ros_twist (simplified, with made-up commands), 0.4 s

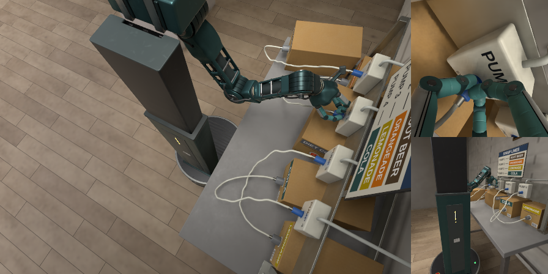R 157 -535 262, 1 -83 -56, -86 -29 41, 9, tips 0 -13 148, -7 -4 135, -14 8 150. Base. Camera -337 -364 1028, 24 26 -94, 50 -86 -11

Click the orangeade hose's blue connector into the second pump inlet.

twist: {linear: {x: -0.001, y: 0.003, z: 0.000}, angular: {x: 0.01, y: 0.01, z: 0.00}}
gripper: {position: 0.016}
thumb: {thumb_x: 0.000, thumb_y: -0.003, thumb_z: 0.001}
index: {index_x: 0.012, index_y: 0.005, index_z: 0.022}
middle: {middle_x: 0.000, middle_y: 0.000, middle_z: 0.000}
cmd_vel: {linear: {x: 0.000, y: 0.000}, angular: {z: 0.000}}
